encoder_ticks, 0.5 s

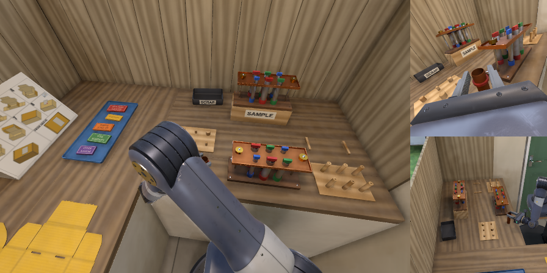R joints -64 59 92 -72 94 -27, 412 237 114, 72 -68 -9, -69 -73 -1, 42. Torso joints 518. Base. Camera 18 168 702, 66 11 -74, 17 -99 0
1321,2725,3095,1223,3114,1743,42,518,0,0,2048

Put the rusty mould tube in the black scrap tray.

1321,2723,3096,1224,3114,1743,20,518,0,0,2048
